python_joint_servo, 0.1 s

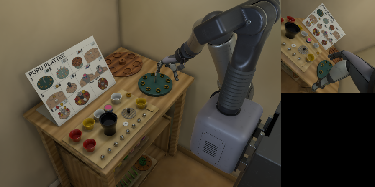R joints 166 -20 -31 141 -85 37 78, 389 -234 256, -1 3 -100, 100 0 -1, 81, tips 13 -11 103, 20 89 104, 5 90 105, -8 34 56. Torso joints 804. Base. Camera -53 555 975, 44 -59 -68, -80 -60 0
arm.servo_j([2.889, -0.345, -0.549, 2.454, -1.488, 0.650, 1.358])
arm.gripper.move(0.081)
arm.move_thumb(0.013, -0.011, 0.103)
arm.move_index(0.020, 0.089, 0.104)
arm.move_middle(0.005, 0.090, 0.105)
arm.move_ring(-0.008, 0.034, 0.056)
torso.move(0.804)
base.move(0.000, 0.000, 0.000)

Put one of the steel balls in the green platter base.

arm.servo_j([2.865, -0.326, -0.532, 2.446, -1.444, 0.659, 1.296])
arm.move_thumb(0.013, -0.010, 0.103)
